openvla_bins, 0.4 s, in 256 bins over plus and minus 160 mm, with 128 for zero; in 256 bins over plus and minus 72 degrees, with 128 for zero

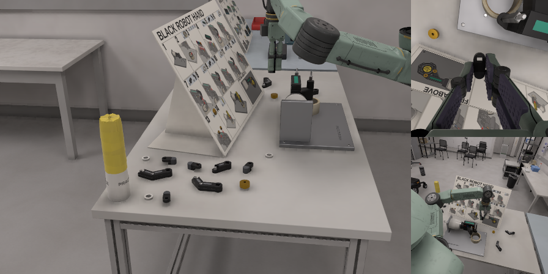R 231 -246 1543, 3 90 43, 6 42 -90, 17. Base. Camera 609, -2 -90 -43

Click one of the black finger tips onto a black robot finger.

172 136 205 129 183 155 0 128 128 128
